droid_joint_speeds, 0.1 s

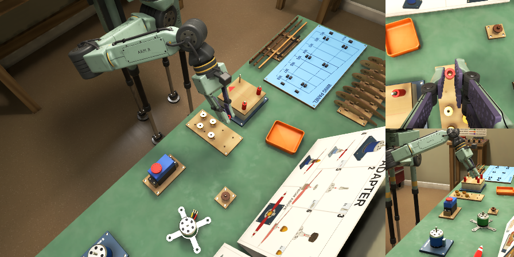R joints 71 99 -65 116 86 -84 -137, 751 -73 998, 56 5 -83, 8 -100 0, 14. Torso joints 590. Camera 1095 -364 1648, -47 24 -85, 56 83 -8

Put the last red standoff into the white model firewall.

[-0.03, -0.02, 0.20, 0.53, 0.14, -0.08, 0.26, 0.90, 0.000]
